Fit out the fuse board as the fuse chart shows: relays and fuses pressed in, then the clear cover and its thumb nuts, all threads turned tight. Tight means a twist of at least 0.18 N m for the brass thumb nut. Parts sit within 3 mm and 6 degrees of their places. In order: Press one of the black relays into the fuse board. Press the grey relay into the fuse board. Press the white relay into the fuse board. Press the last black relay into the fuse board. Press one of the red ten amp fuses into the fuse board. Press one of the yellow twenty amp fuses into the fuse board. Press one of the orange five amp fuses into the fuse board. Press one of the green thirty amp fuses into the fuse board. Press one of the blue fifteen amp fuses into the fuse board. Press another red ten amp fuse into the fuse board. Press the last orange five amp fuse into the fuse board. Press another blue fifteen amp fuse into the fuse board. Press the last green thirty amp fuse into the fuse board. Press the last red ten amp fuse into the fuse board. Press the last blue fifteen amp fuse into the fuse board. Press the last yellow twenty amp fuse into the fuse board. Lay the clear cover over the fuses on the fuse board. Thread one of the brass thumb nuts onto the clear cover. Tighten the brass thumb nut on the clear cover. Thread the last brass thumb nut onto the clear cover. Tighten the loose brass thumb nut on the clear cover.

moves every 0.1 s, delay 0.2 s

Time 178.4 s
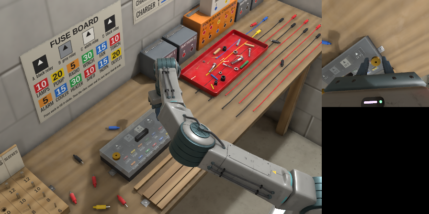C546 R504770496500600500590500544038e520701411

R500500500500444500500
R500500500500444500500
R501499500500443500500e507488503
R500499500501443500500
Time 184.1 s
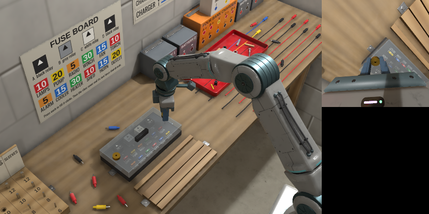C546 R504770496500600500502500400024e560670442

R500501499499556500500
R499501499499555500500
R499501499499555500500
R499501499500556501500
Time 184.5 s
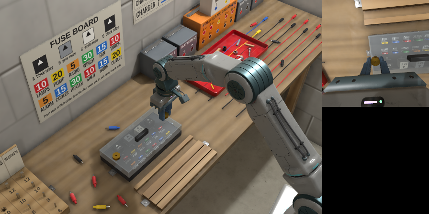C546 R504770496500600500428501430024e555670437

R499501499500556501500
R500501499500556501500
R499501499499555501500
R499501499499555501500
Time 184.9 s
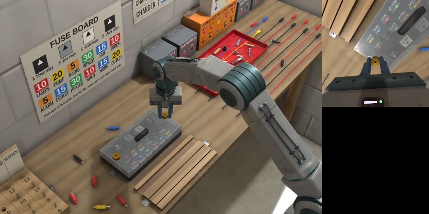C546 R504770496501600500400500505024e549671432

R499501499500556500500
R499502499500556500500
R499502499500556500500
R499502499499555500500
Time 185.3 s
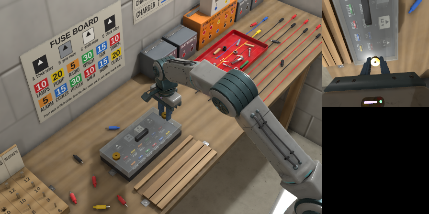C546 R504770496500600500428500569024e544673428

R499502499499555500500
R499502499500556500500
R499502499500556500500
R499502499500555500500
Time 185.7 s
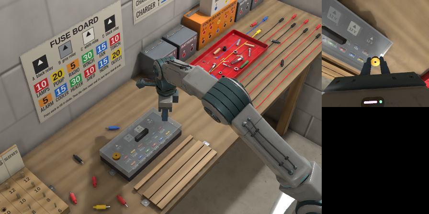C546 R504770496500600500512500599024e539676424

R499502499500544500500
R499502499500531501500
R499502499500524501500
R500503499499522500500e489512493
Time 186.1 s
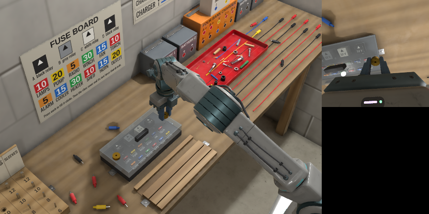C546 R504770496500600500577500564024e535680420

R501504499499521500500e474530484
R500503499499515500500e474533483
R499503499
hold
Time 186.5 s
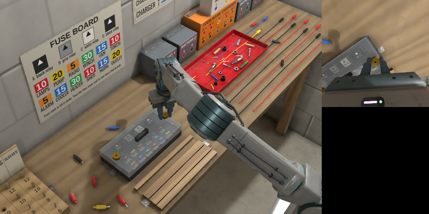C546 R504770496500600500594500534024e529686416

hold
R499503499500499500514
hold
hold
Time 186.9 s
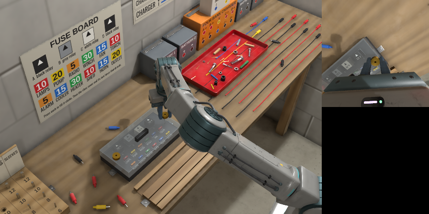C546 R504770497500600500596500528024e526690414

hold
R501500500500493500500
R501500500500473500500
R501500500500453500500
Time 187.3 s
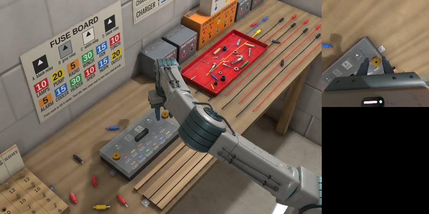C546 R504771496499600500596500529038e526690414

R500500501500445500500e508490506
R500500500500444500500
R500500500500443500500
R501500500501443500500
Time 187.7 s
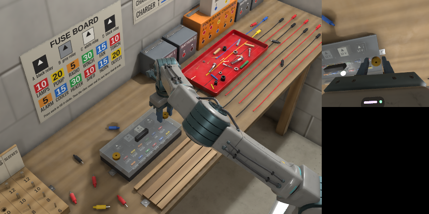C546 R504771496500600500565500576038e528687416

R499500500500444500500
R499500500500444500500
R500500501500444500500e511491508
R501500500500443500500
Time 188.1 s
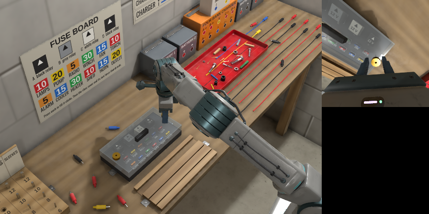C546 R504771496500600500487500599038e533682419

R500499500500443500500
R500500500500444500500
R500500500500444500500
R500499500500444500500e511493508
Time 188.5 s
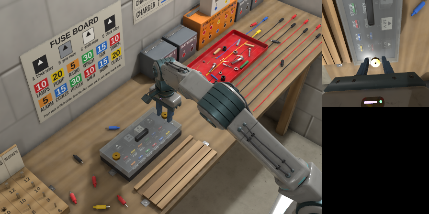C546 R504771496500600500424500565038e538677423

R500499501500444500500
R500500500500444500500
R500500500500444500500
R500500500500444500500
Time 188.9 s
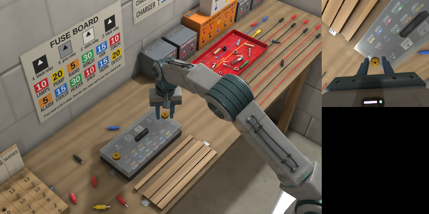C546 R504771496500600500402501478038e543674427

R500500500500443500500
R500499500500443500500
R501499500500444500500
R500500500500444500500e510498509
